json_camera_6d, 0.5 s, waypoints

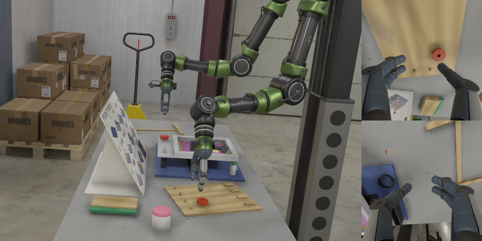R -75 -49 1992, -8 97 25, -5 -25 97, 40, tips 0 -29 145, 12 28 147, -12 28 146. L 58 195 1367, -12 97 22, 13 24 -96, 65, tips 0 42 146, 12 -40 146, -12 -41 147. Base. Camera 587, 8 -97 -24
{"right": {"position": [-0.075, -0.049, 1.992], "rotation": [-0.995, -0.066, -0.072, -0.053, -0.253, 0.966], "gripper": 0.040, "thumb": [0.000, -0.029, 0.145], "index": [0.012, 0.028, 0.147], "middle": [-0.012, 0.028, 0.146]}, "left": {"position": [0.058, 0.195, 1.367], "rotation": [0.984, 0.085, 0.154, 0.131, 0.237, -0.963], "gripper": 0.065, "thumb": [0.000, 0.042, 0.146], "index": [0.012, -0.040, 0.146], "middle": [-0.012, -0.041, 0.147]}, "base": [0.000, 0.000, 0.000]}

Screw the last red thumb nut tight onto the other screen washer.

{"right": {"position": [-0.075, -0.049, 1.992], "rotation": [-0.995, -0.066, -0.072, -0.053, -0.253, 0.966], "gripper": 0.040, "thumb": [0.000, -0.030, 0.145], "index": [0.012, 0.028, 0.147], "middle": [-0.012, 0.028, 0.146]}, "left": {"position": [0.071, 0.221, 1.326], "rotation": [0.974, 0.022, 0.228, 0.215, 0.257, -0.942], "gripper": 0.065, "thumb": [0.000, 0.042, 0.146], "index": [0.012, -0.040, 0.146], "middle": [-0.012, -0.042, 0.147]}, "base": [0.000, 0.000, 0.000]}
